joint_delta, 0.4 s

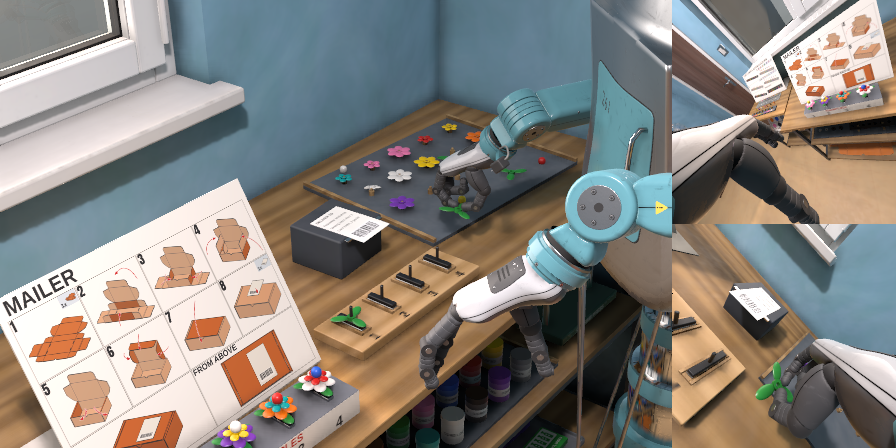R joints -32 27 -4 136 -15 -77 66, 265 -342 75, 0 -1 -100, 75 -66 0, 0, tips 18 34 106, 19 55 108, 7 45 65. L joints 39 98 -42 129 68 -47 37, 408 387 294, 0 1 -100, -99 12 0, 96, tips 15 12 123, 21 -106 124, 4 -106 125. Torso joints 331. Base. Camera 654 1257 971, -9 -87 -49, -99 13 -4

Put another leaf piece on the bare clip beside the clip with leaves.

R691430366457456391423499t500504498i501496498m500500500 L500500500500501501500500 B500500500
